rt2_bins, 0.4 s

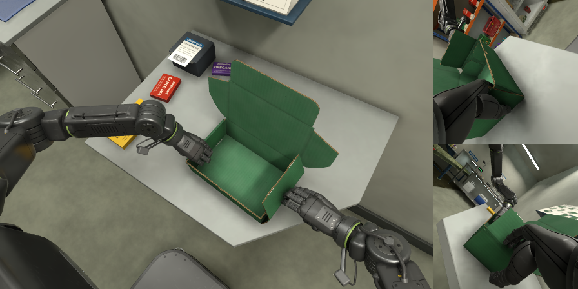R 474 -172 89, 13 44 -89, 2 90 44, 55, tips 13 5 104, 18 73 105, 4 73 105, -11 74 102, -23 76 91. L 459 141 25, 22 12 -97, -7 99 11, 4, tips 13 -45 102, 18 -61 105, 4 -63 104, -11 -64 102, -23 -73 92. Base. Camera 267 -164 751, 32 34 -89, 61 -79 -8

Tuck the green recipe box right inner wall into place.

0 129 164 128 120 128 127 78 128 128 128 128 129 128 128 128 128 128 128 128 128 128 128 128 128 128 128 128 128 255 128 128 128 128 128 128 128 128 128 128 128 128 128 128 128 128 128 128
